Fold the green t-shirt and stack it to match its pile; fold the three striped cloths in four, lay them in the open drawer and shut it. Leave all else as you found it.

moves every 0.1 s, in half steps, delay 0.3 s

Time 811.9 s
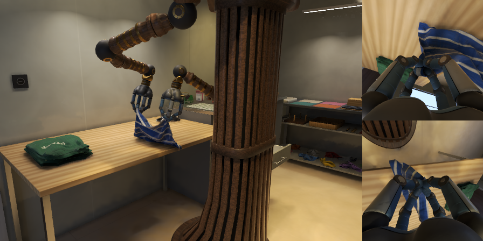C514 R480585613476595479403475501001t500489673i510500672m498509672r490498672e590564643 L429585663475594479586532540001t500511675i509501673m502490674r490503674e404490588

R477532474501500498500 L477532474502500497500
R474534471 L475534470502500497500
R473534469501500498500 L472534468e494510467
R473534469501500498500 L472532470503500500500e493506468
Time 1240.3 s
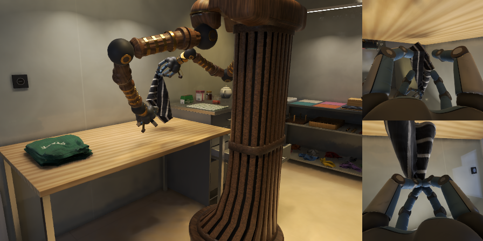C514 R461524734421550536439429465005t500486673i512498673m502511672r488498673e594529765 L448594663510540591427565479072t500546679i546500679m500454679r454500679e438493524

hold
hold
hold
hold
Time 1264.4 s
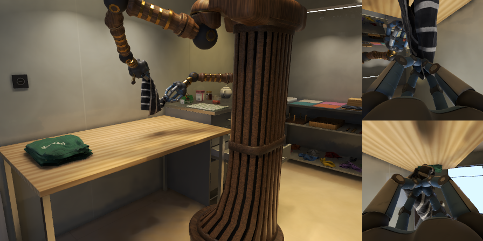C514 R475573722429555457501439421005t500485674i512497673m502510672r488498673e629531765 L440525694528545585423563492000t500507682i515499676m503489683r490499682e431437548

R497558483503504500500 L513450495497498500500
R501534491 L510470497
R502510497
hold
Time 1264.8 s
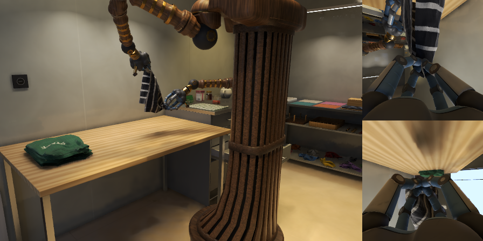C514 R473587719428557460498441419005t500485674i512497673m502510672r488498673e628538761 L442514693525547585423562488000t500507682i515499676m503489683r490499682e436425547

hold
hold
hold
hold
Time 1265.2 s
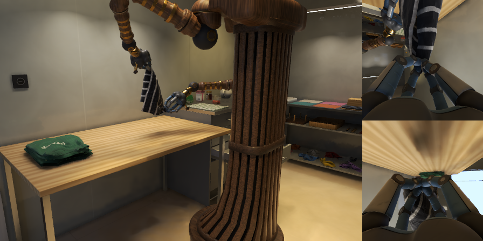C514 R473590718427557461497442419005t500485674i512497673m502510672r488498673e628540759 L442512693525547585423562488000t500507682i515499676m503489683r490499682e438421547

hold
hold
L503498500
hold
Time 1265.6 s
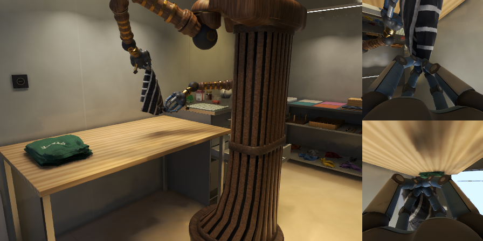C514 R473590718428557461497442419005t500485674i512497673m502510672r488498673e628540759 L442512693525547585423562488000t500507682i515499676m503489683r490499682e438421547

hold
hold
R503500500
R501500498
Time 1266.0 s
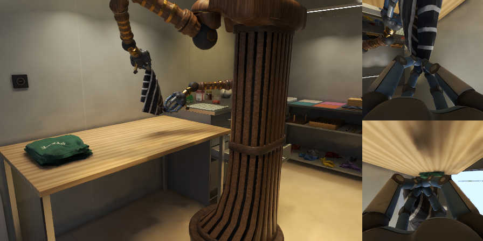C514 R473590718428557461497442419005t500485674i512497673m502510672r488498673e628540759 L442512693525547585423563488000t500507682i515499676m503489683r490499682e438421547

R500502497
hold
R501500498
R501500498
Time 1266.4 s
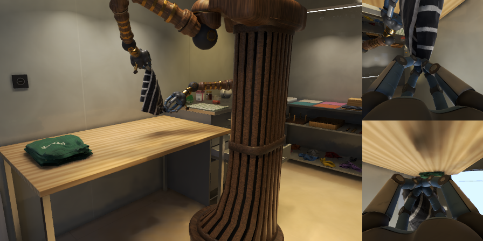C514 R473591718428557461497442419005t500485674i512497673m502510672r488498673e627540759 L442512693525547585423563488000t500507682i515499676m503489683r490499682e438421547

R501502496
Rt500518487i472503479m498473479r528502478
R501500498t500515491i477503484m498477484r524502483
R501500498t500514492i479503486m498479486r522502485
